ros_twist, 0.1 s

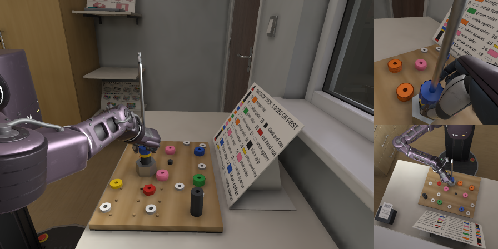R 435 -38 114, -16 44 -88, 94 34 0, 29, tips 12 11 105, 12 67 105, 5 37 54, -9 36 47, -18 35 43. Base. Camera 450 -653 472, 17 90 -41, 98 -17 2

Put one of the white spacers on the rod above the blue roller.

twist: {linear: {x: 0.000, y: 0.000, z: 0.000}, angular: {x: 0.00, y: 0.00, z: 0.00}}
gripper: {position: 0.032}
thumb: {thumb_x: 0.000, thumb_y: 0.000, thumb_z: 0.000}
index: {index_x: 0.000, index_y: 0.000, index_z: 0.000}
middle: {middle_x: 0.000, middle_y: 0.000, middle_z: 0.000}
ring: {ring_x: 0.000, ring_y: 0.000, ring_z: 0.000}
little: {little_x: 0.010, little_y: -0.012, little_z: 0.024}
cmd_vel: {linear: {x: 0.000, y: 0.000}, angular: {z: 0.00}}
